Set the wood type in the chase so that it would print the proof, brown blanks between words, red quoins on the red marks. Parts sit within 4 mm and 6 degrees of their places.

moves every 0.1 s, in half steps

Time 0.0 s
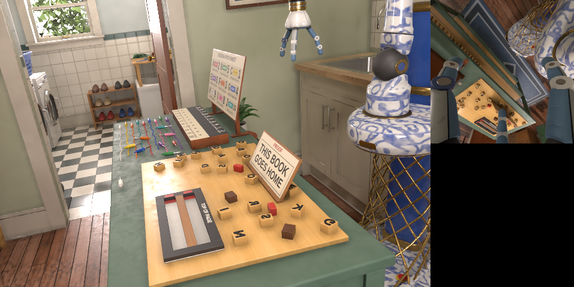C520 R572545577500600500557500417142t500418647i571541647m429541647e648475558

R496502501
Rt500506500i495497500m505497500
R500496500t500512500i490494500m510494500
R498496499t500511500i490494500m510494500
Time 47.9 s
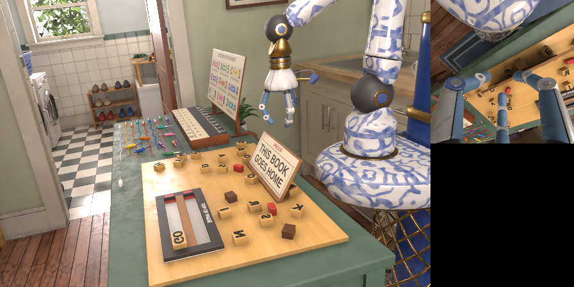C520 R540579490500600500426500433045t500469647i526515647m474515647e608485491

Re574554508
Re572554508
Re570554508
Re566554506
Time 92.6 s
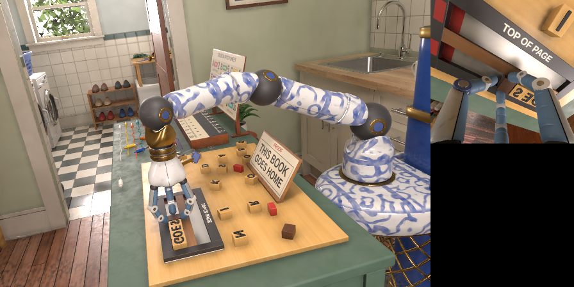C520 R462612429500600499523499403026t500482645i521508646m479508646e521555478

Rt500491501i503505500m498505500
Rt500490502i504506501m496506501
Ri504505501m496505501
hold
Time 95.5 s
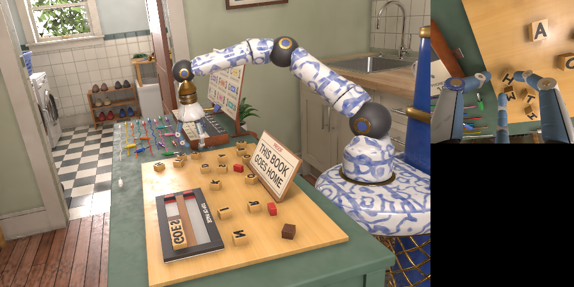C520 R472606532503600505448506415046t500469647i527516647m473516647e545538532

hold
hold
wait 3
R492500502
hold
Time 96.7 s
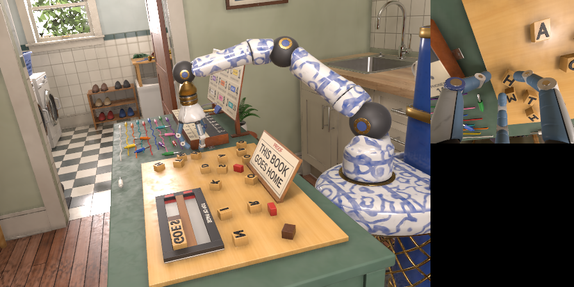C520 R473607533503600505448506415046t500469647i527516647m473516647e545538532

R496530502t500503500i497498500m503498500
R494524502t500509500i492495500m508495500
R494516502t500512500i489494500m511494500
Rt500502499i497498499m503498499
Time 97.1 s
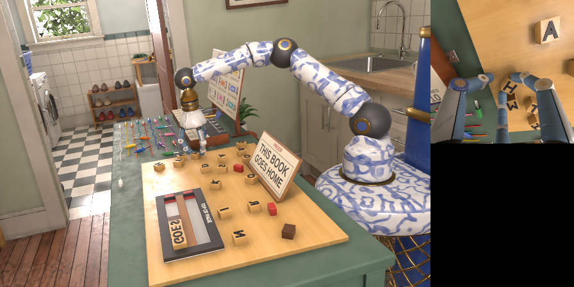C520 R473612533503600505448506415033t500477647i522512647m478512647e545539533

Rt500503498i494497497m506497497
Ri493497496m507497496
Rt500505499i492496497m508496497
hold
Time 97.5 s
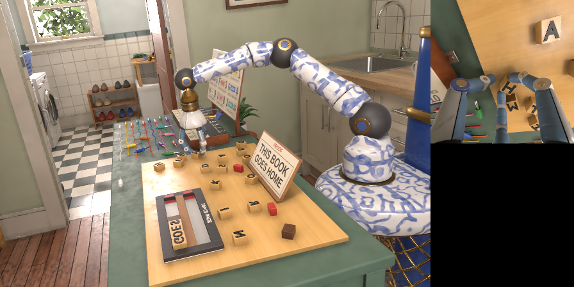C520 R473612533503600505448506415029t500480645i521510646m479510646e545540533

hold
hold
hold
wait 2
R494490502
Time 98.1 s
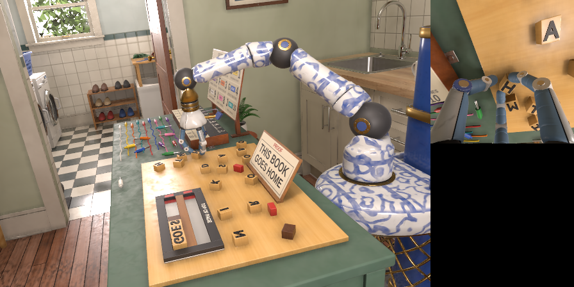C520 R473612533503600505448506415026t500482645i521509646m479509646e545540533

R494476498
R492464486498496502500
R490458466498490502500
R486466432500482502500
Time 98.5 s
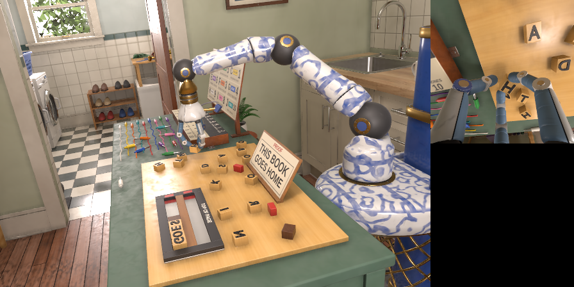C520 R472604527502600504452505412026t500482645i521509646m479509646e546537531

R482478402502476504500e532454478
R480490382500472506500e526458476
R478496374498470506500e520462472
R476500370498470506500e514466468
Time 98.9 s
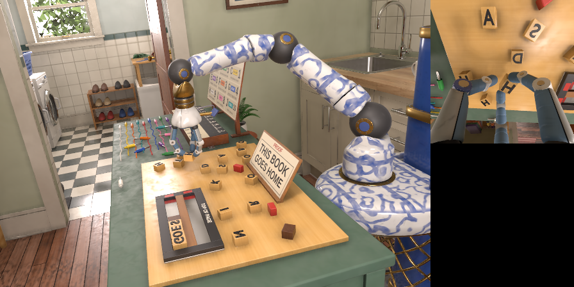C520 R469602501497600505472504404026t500482645i521509646m479509646e542534523

R476500370498470506500e510470466
R478500368498470506500e506476464
R478500368498470506500e504480462
R476500366496470506500e500482458
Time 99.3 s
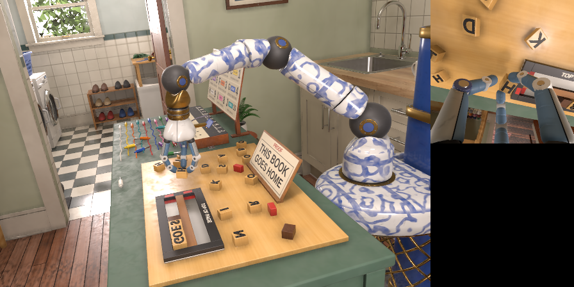C520 R465602472492600504495503400026t500482645i521509646m479509646e535536511

R476498368496472506500e498484456
R476500372496472506500e498488456
R478504378496472506500e500492456
R480512404496476506500e504490470
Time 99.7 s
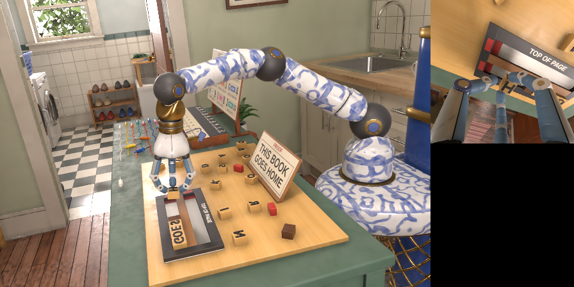C520 R461603445488599500516502401026t500482645i521509646m479509646e528542495

R484520434496484504500e510484490
R488520464498492502500e516476510
R490516486498496502500
R492510496
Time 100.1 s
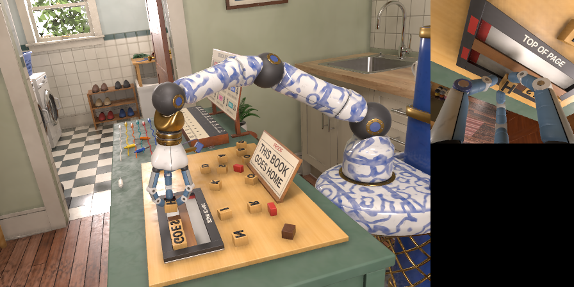C520 R460606438486599498522501402026t500482645i521509646m479509646e525545491

hold
hold
hold
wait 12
R496508494498500498500
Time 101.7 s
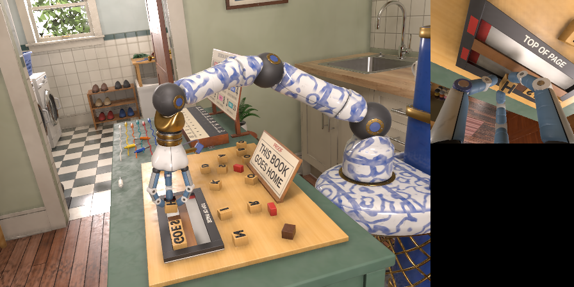C520 R460607438486599498522501402026t500482645i521509646m479509646e525545491

R498514490496502496500t500499500i493499498m507500498
R498512490m507499498
R498508494
R498504496
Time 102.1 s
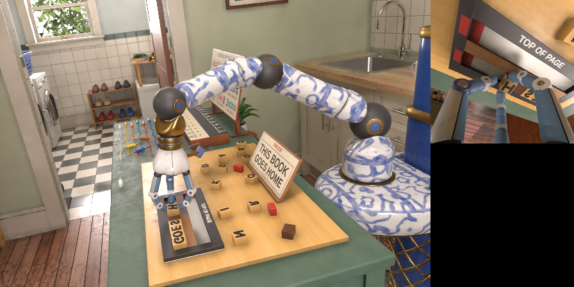C520 R461609437488599496521499402027t500481645i521509646m479509646e525546491

R496504496
R492504496500500496500
R490506496502500490500t500501500
R488506494502498486500
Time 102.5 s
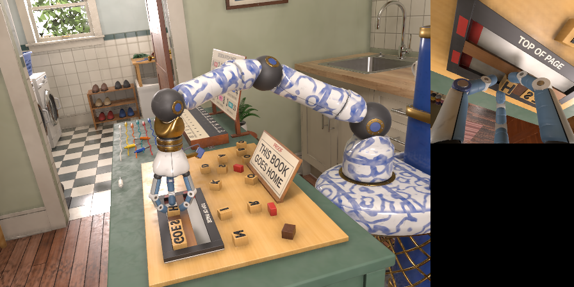C520 R462610437491600497521499402027t500481645i521509646m479509646e524548489

R486508492502498484500
R486506492502500486500
R488506494502500492500
R490502496502500496500
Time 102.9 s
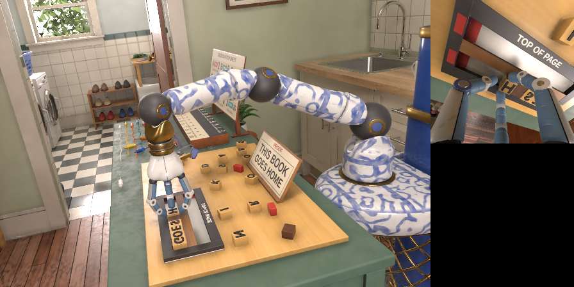C520 R461611436500600499521499402026t500482645i521509646m479508646e521554483

R490500498
hold
hold
hold
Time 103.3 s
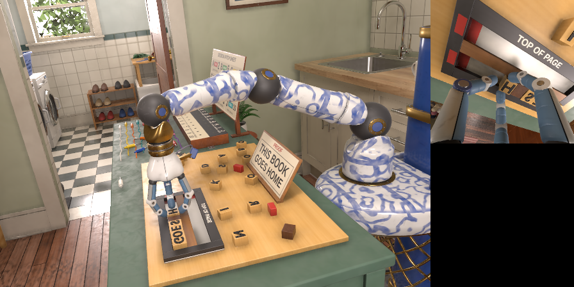C520 R461612436501600500521499402026t500482645i521509646m479508646e521554482

hold
hold
R492500496
hold
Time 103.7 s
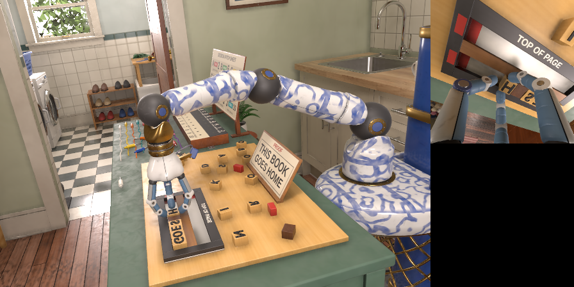C520 R461612436501600500521499402026t500482645i521509646m479508646e521554482

hold
Rt500499500
Rt500497501i496501499m505501499
Rt500493501i501504500m500504500
Rt500490502i504506501m497506501
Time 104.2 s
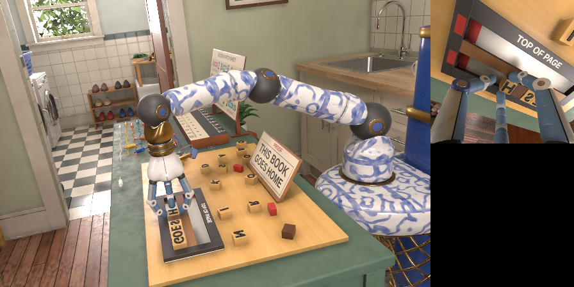C520 R461612436501600500521499402031t500477646i521511646m478510646e521554482

Rt500492501i505505500m496506500
hold
Ri502501500m498502500
hold
hold
Rm500499500
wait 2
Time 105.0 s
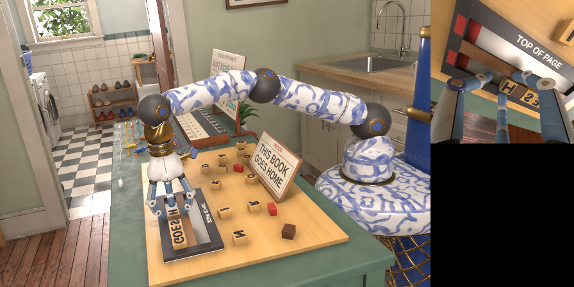C520 R461612436501600500521499402043t500471646i526515647m474515647e521554482

R490488496
R492476498
R500470510500498500500
R510468530500494500500t500498500i501501500m499501500
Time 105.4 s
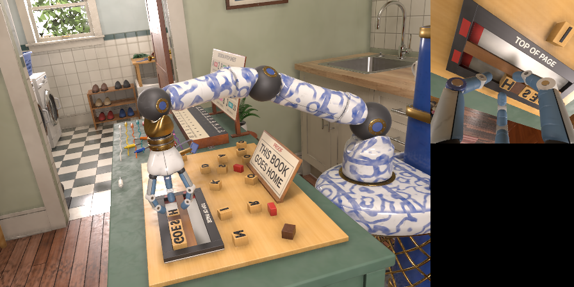C520 R462607437501600500522500402042t500471646i526515647m474514647e522552483

R528478564500488500500
R544490592502482500500e566410630
R552496614502480500500e582414636
R554500624502478500500e598418632
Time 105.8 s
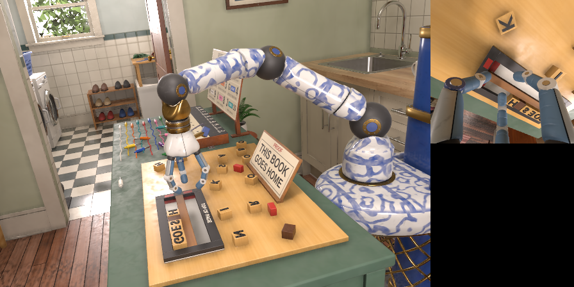C520 R472604456499600501533501406045t500469647i526515647m473515647e530540504

R556502628502478498500e608426618
R556502628502480498500e616434606
R560502628502480498500e626440598
R564500624502478500500e634448588
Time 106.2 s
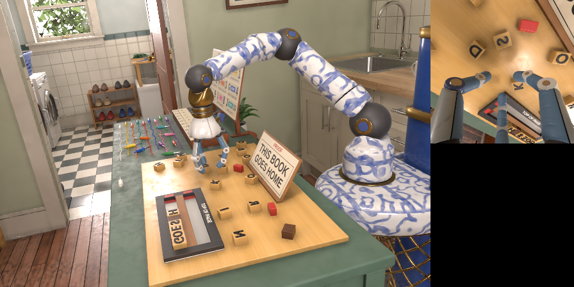C520 R486604484499600502547502412045t500469647i526516647m473515647e548531525

R572500618502478500500e644454578
R580502610504478500500e652460566
R582506586504480500500
R578508562502484498500
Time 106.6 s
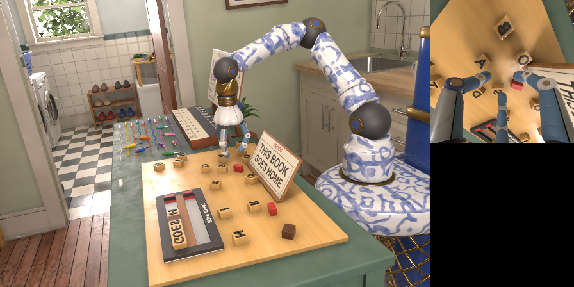C520 R503604507496600504561505421045t500469647i526516647m473515647e570526539

R554510536500488498500
R526510514
R506508502500498498500
hold
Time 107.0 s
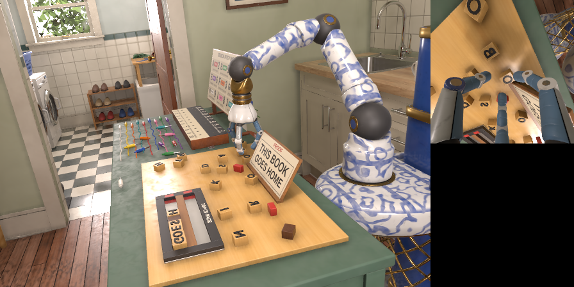C520 R512605512496600504565505424045t500469647i527516647m473515647e580525541

hold
hold
hold
R494492500
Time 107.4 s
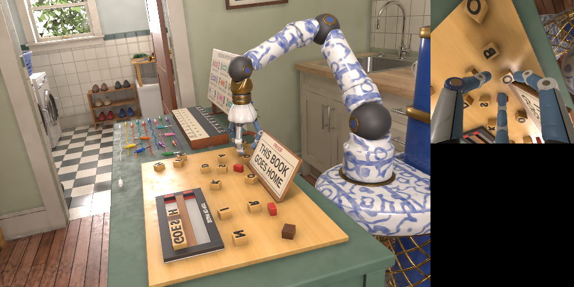C520 R512605512497600504565505424045t500469647i527516647m473515647e579525541

R496478500500502500500
R496468500500514500500
R494464500500532500500
R492472500502560502500
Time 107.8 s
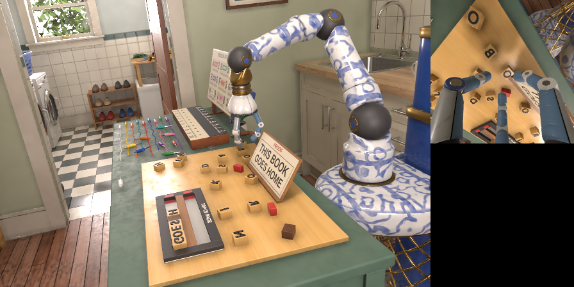C520 R512597512497600505550506414045t500469647i527516647m473515647e582521538

R492486500504584502500e548456450
R492496498506600500500e538456440
R490502494506604500500e530460434
R488502486506604500500
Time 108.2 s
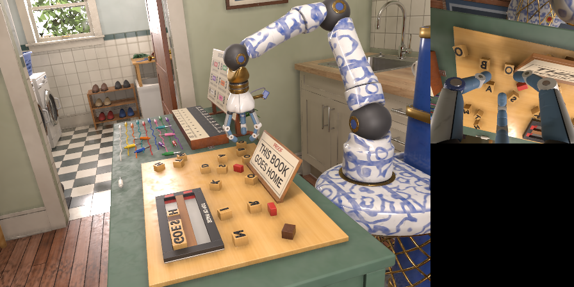C520 R513596512502599511478511403045t500469647i526516647m473515647e581513524

R488500490506604498500
R488500494504606496500
R488500490504606496500
R490498490504606496500
